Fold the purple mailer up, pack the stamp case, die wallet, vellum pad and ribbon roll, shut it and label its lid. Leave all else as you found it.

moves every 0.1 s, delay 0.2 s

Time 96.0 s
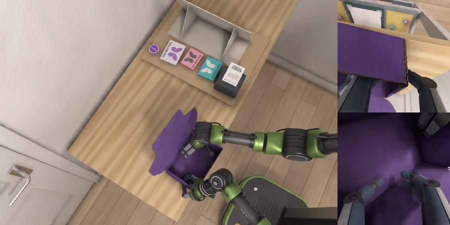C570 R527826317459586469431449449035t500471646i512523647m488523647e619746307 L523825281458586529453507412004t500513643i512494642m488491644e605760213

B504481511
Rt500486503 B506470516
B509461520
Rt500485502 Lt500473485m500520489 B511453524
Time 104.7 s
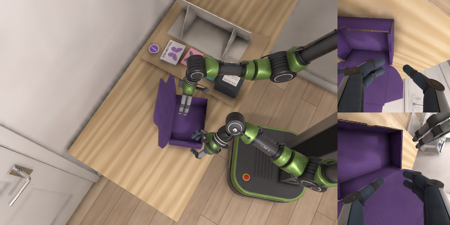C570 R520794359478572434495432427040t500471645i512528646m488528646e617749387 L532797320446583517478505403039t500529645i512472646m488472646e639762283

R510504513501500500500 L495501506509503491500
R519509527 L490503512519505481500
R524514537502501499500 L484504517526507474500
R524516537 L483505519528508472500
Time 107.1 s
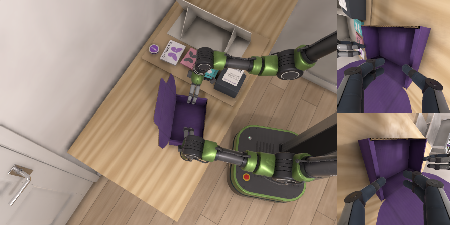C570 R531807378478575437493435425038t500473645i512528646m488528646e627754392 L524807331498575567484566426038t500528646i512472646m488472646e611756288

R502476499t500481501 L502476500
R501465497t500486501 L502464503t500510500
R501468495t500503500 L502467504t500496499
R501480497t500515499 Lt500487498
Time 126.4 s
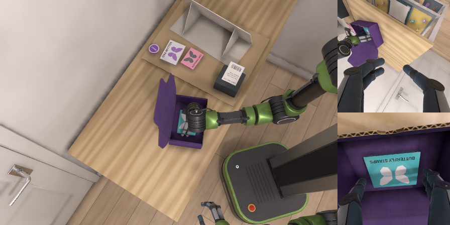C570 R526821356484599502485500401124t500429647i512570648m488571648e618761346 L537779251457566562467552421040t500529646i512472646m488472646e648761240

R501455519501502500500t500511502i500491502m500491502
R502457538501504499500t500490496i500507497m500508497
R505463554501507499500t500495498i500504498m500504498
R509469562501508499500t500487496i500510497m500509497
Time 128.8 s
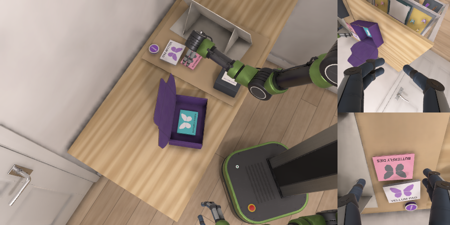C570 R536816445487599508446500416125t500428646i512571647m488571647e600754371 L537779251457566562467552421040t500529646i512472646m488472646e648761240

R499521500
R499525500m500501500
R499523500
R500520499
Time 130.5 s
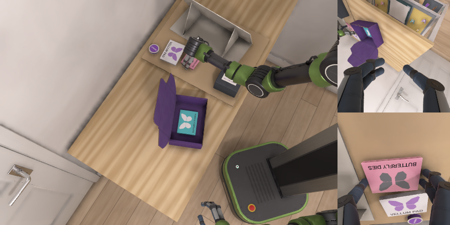C570 R534828445487599508446500416110t500436646i512566645m488561647e597753373 L537779251457566562467552421040t500529646i512472646m488472646e648761240

Rt500512502i500490503m500489502
Rt500516502i500486503m500486502
hold
Rt500515501i500485502m500482502
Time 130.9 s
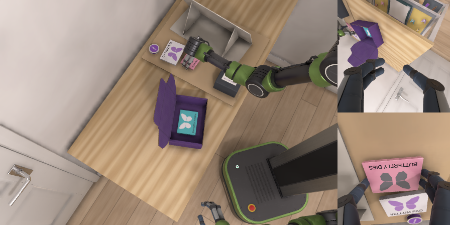C570 R534828445487599508446499416106t500440646i512564646m488562647e598753373 L537779251457566562467552421040t500529646i512472646m488472646e648761240

R503501500m500481502
R503501501
hold
hold
hold
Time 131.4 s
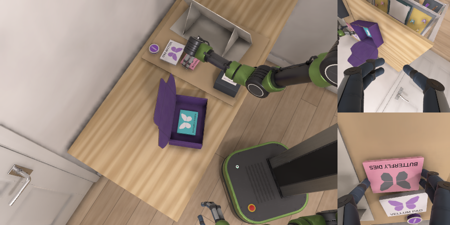C570 R535828445487599508446499416105t500441646i512563646m488562647e598753373 L537779251457566562467552421040t500529646i512472646m488472646e648761240

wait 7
R503491500
R503481500
R501473500
R502469496i500488502
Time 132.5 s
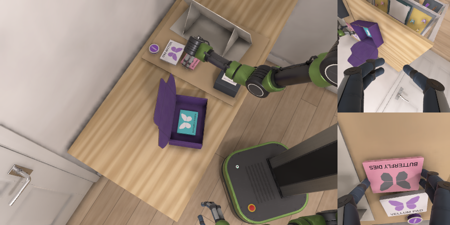C570 R535828445487599508446499416104t500440646i512562646m488562647e598753373 L537779251457566562467552421040t500529646i512472646m488472646e648761240

R507466479500498500500
R512464460500496500500
R515464445500494500500
R515465438499493500500
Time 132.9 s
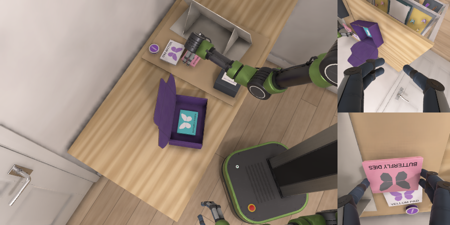C570 R536818444487599508446500416104t500440646i512562647m488561647e600755370 L537779251457566562467552421040t500529646i512472646m488472646e648761240

R512468434499493500500
R509471433499492500500
R506475431499491500500
R503478430498491500500
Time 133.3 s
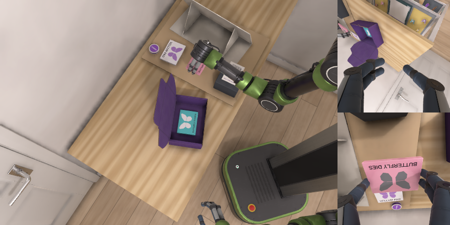C570 R540806424486599507452500412104t500440646i512562647m488561647e612760358 L537779251457566562467552421040t500529646i512472646m488472646e648761240

R499483429498490500500
R495489428499490500500
R490496428499490500500t500516502i500489502
R486502429500490500500
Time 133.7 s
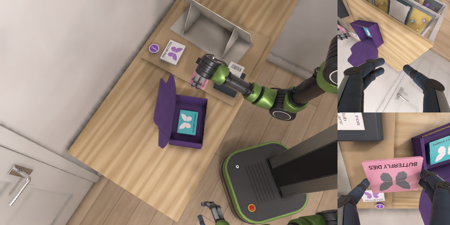C570 R541799401486599505462499408104t500440646i512562647m488561647e621761350 L537779251457566562467552421040t500529646i512472646m488472646e648761240

R481508431500489500500
R477515433500489500500
R471521436500490500500
R469524443500491500500
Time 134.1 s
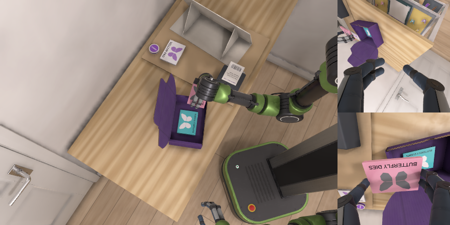C570 R537799377485599504473500404105t500440646i512562647m488561647e624762348 L537779251457566562467552421040t500529646i512472646m488472646e648761240

R477518460500493501500
R488510479
hold
hold
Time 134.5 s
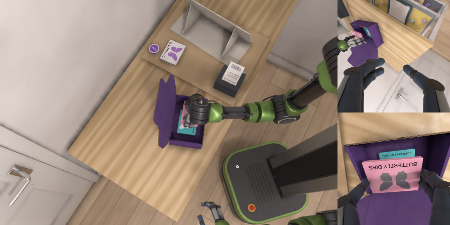C570 R527806357485599503484501401105t500440646i512562647m488561647e618761347 L537779251457566562467552421040t500529646i512472646m488472646e648761240

R501499500499500500500i500490501
hold
hold
R499516501500501500500
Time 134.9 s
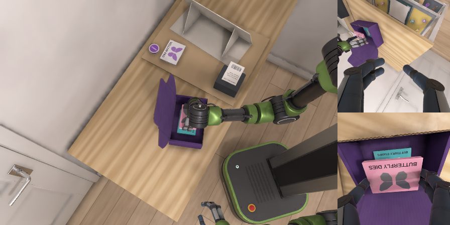C570 R527807355484599503485500401105t500440646i512562647m488561647e618761346 L537779251457566562467552421040t500529646i512472646m488472646e648761240

R498532501
R498542501500502500500
R498541501
R499534500
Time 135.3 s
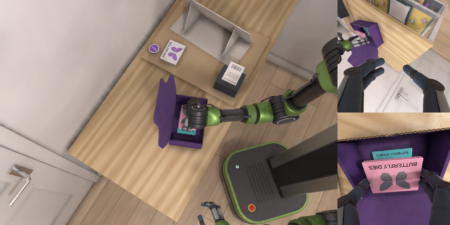C570 R526811356485599503484500401105t500440646i512562647m488561647e618761346 L537779251457566562467552421040t500529646i512472646m488472646e648761240

R500526500
R501515500
R501507500
hold
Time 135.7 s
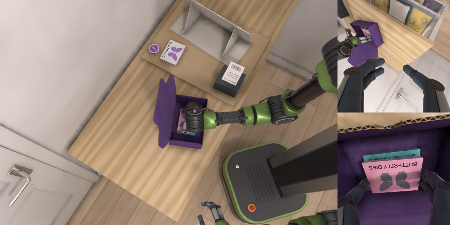C570 R525824356485599503483500401105t500440646i512562647m488561647e616761346 L537779251457566562467552421040t500529646i512472646m488472646e648761240

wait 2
Rt500508501i500495500m500491501
Rt500499500i500500501m500500501
Rt500498500i500501500m500501500
Rt500498500i500503500m500502500
Rt500497500i500503500m500503500
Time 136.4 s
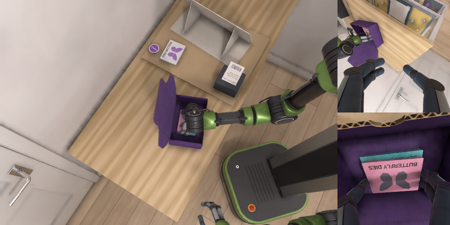C570 R525826356485599502483500401107t500438645i512563646m488562647e616761346 L537779251457566562467552421040t500529646i512472646m488472646e648761240

Rt500493500i500506500m500507500
Ri500504500m500505500
hold
hold
hold
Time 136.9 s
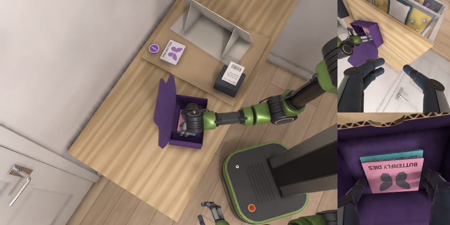C570 R525826356485599503483500401122t500430645i512569646m488569647e616761346 L537779251457566562467552421040t500529646i512472646m488472646e648761240

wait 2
R501486500t500503501i500497501m500498501
R501473500t500508502i500493502m500494502
R501463500t500503501i500497501m500498501
R501461500t500508501i500494501m500494501
R501460500t500497499i500502499m500501499
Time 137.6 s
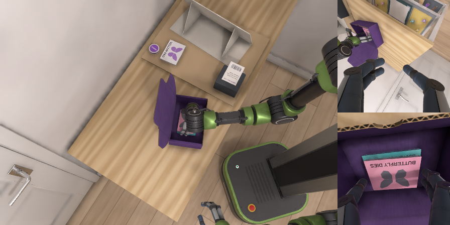C570 R525822356485599503483500401117t500433646i512566647m488567648e617761346 L537779251457566562467552421040t500529646i512472646m488472646e648761240

R503459502i500503499
R515456512500502502500
R527452524499506505500m500502499
R532449534498512511500
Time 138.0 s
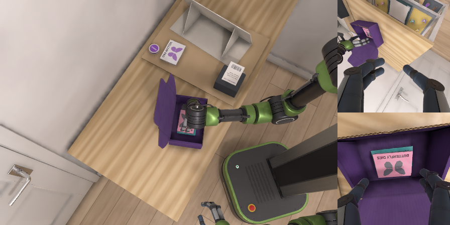C570 R525809356484599503483500401114t500434646i512565647m488565648e617761346 L537779251457566562467552421040t500529646i512472646m488472646e648761240

R528447539497518517500
R517452538496524522500
R505459535496527525500
R494466533495529527500
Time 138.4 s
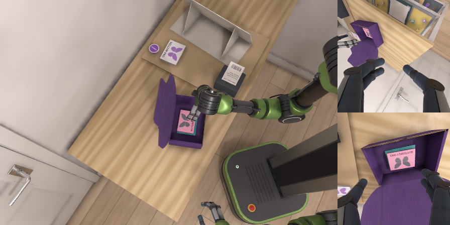C570 R534792366474596503472495404117t500432646i512567647m488567647e626762348 L537779251457566562467552421040t500529646i512472646m488472646e648761240

R487471532495529527500
R484475533495530527500
R483477533495530527500
R482479535494530527500
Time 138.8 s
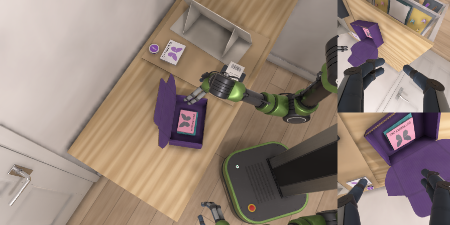C570 R532779378448585510447477419117t500432646i512567647m488567647e631762347 L537779251457566562467552421040t500529646i512472646m488472646e648761240

R482480535494530526500
R483482536493530526500
R484484537493530526500
R486487538492531526500
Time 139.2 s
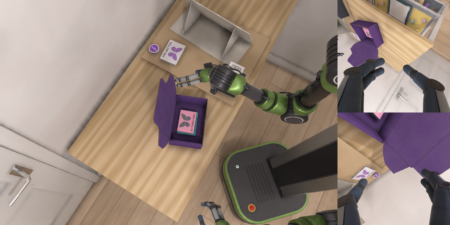C570 R525771390430567527433452443117t500432646i512567647m488567647e629762347 L537779251457566562467552421040t500529646i512472646m488472646e648761240

R489489539492531526500
R491491539491531525500
R493493539491531525500
R495495538490531525500
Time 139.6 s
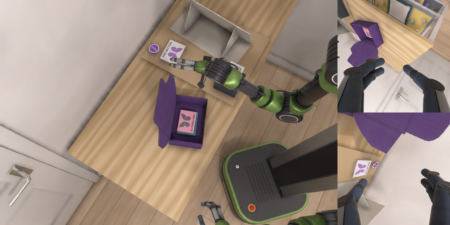C570 R520766403426548548436428473117t500432646i512567647m488567647e625762349 L537779251457566562467552421040t500529646i512472646m488472646e648761240

R497498538490531524500
R498501537489531524500
R500504536489531524500
R502507534488531523500
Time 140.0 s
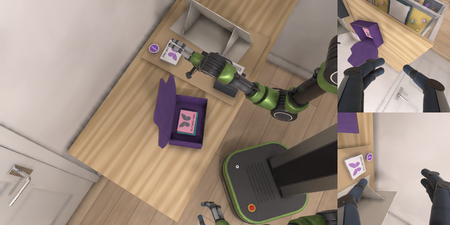C570 R517764417436534569455411503117t500432646i512567647m488567647e620761351 L537779251457566562467552421040t500529646i512472646m488472646e648761240

R503510533488531523500
R504512532487531523500
R505515530487531523500
R505518528486531522500
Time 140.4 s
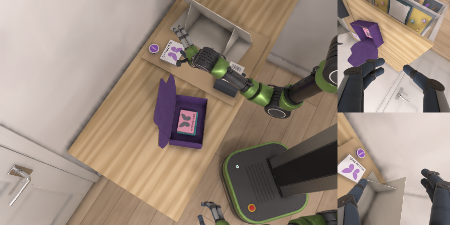C570 R517767429456530584487405527117t500432646i512567647m488567647e615760354 L537779251457566562467552421040t500529646i512472646m488472646e648761240

R506521526485531522500
R505522523485531522500
R505525521484531521500
R504526518484531521500
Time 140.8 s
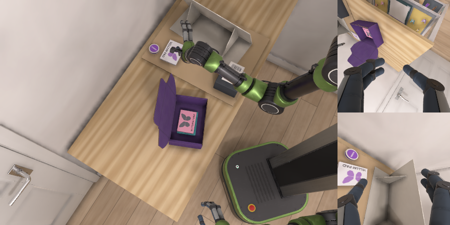C570 R519773440480536591524412540117t500432646i512567647m488567647e609759358 L537779251457566562467552421040t500529646i512472646m488472646e648761240

R503528516484531521500
R502529514484531521500
R500530512483530520500
R498530510483530520500
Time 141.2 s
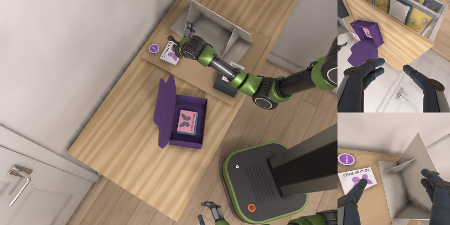C570 R520782447502551586560430539117t500432646i512567647m488567647e603757362 L537779251457566562467552421040t500529646i512472646m488472646e648761240

R497531509482530520500
R495530507482531520500
R493530506482531520500
R491529505482531520500
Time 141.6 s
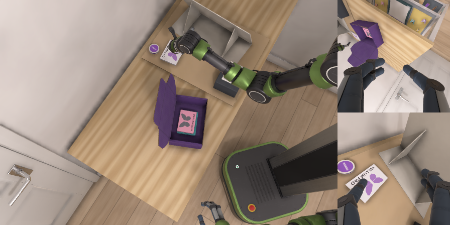C570 R520794451517569570585454524117t500432646i512567647m488567647e598754368 L537779251457566562467552421040t500529646i512472646m488472646e648761240

R490529505482530520500
R488527505482530520500
R488525505483529519500
R491517503488521514500
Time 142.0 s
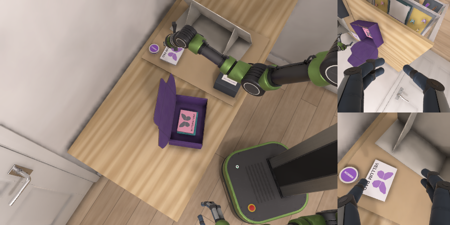C570 R517805452521586546598478498117t500432646i512567647m488567647e592750374 L537779251457566562467552421040t500529646i512472646m488472646e648761240

hold
R499501500
hold
hold
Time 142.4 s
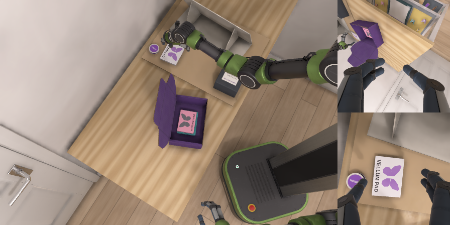C570 R513812453515595527596492474117t500432646i512567647m488567647e589747380 L537779251457566562467552421040t500529646i512472646m488472646e648761240

hold
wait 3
R502498499
hold
hold
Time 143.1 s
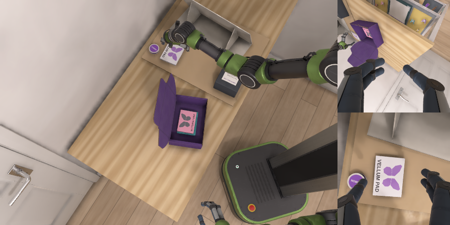C570 R513812453514595526596493473117t500432646i512567647m488567647e589747380 L537779251457566562467552421040t500529646i512472646m488472646e648761240

hold
R496507503494510506500
R491513507489519512500
R491512508490518511500
R495506505494510507500
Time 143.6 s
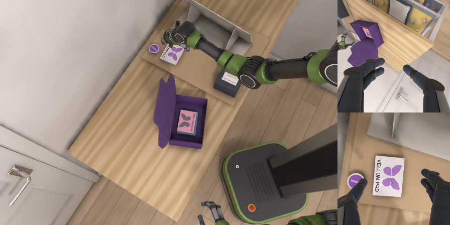C570 R513813453514596525595494471117t500432646i512567647m488567647e589746380 L537779251457566562467552421040t500529646i512472646m488472646e648761240

hold
hold
hold
hold
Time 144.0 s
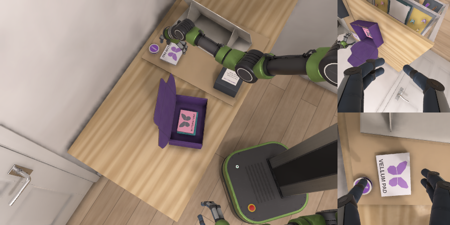C570 R510816455507599514590500457117t500432646i512567647m488567647e586743384 L537779251457566562467552421040t500529646i512472646m488472646e648761240

R501510497t500501500i500498500m500498500
R501520496500501500500t500507501i500494501m500494501
R500525496t500502501i500498501m500498501
R500523497t500499500i500501500m500501500
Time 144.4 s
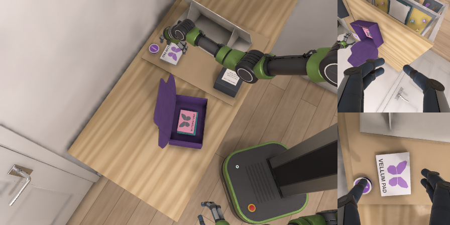C570 R510817455507599514590500457117t500432646i512566647m488567647e586743384 L537779251457566562467552421040t500529646i512472646m488472646e648761240

R501520498t500497499
R502517499
R502511499
hold
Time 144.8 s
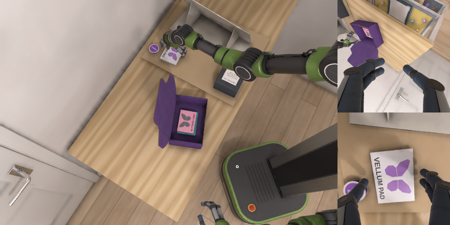C570 R510825454507599514590500456114t500434646i512565647m488565647e584741386 L537779251457566562467552421040t500529646i512472646m488472646e648761240

hold
Rm500499500
hold
Rm500498500
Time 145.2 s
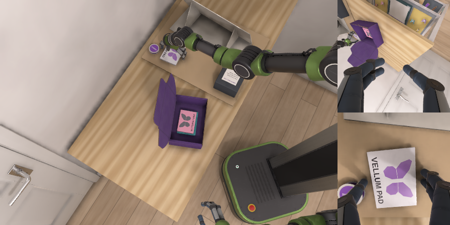C570 R510828454507599514590499456115t500433646i512565647m488567647e583740387 L537779251457566562467552421040t500529646i512472646m488472646e648761240

Rt500508500i500493500m500491500
R501500499t500512500i500489500m500487501
Rt500511500i500489500m500486501
Rt500511500i500489500m500486501
Rt500503500i500499500m500495501
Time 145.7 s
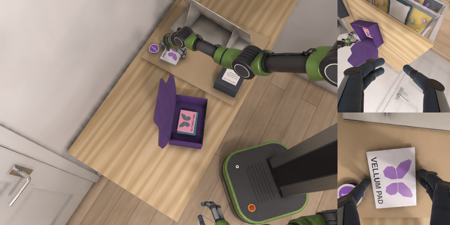C570 R510828454508599513590499456104t500440646i512559647m488563646e582740387 L537779251457566562467552421040t500529646i512472646m488472646e648761240

Rt500508501i500495501m500492502
Rt500514501i500489501m500488502
Ri500487501m500487502
Rt500514499i500483500m500485501
